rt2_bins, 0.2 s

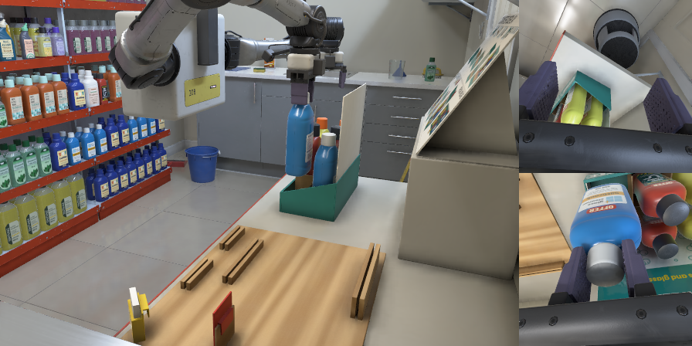R 416 -105 287, 0 0 -100, 2 100 0, 35. L 369 320 268, 0 0 -100, 91 42 0, 94. Camera 716 -1134 461, -35 88 -32, 93 37 2

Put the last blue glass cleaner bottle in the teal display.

0 129 134 118 128 128 127 255 128 128 128 128 128 128 0
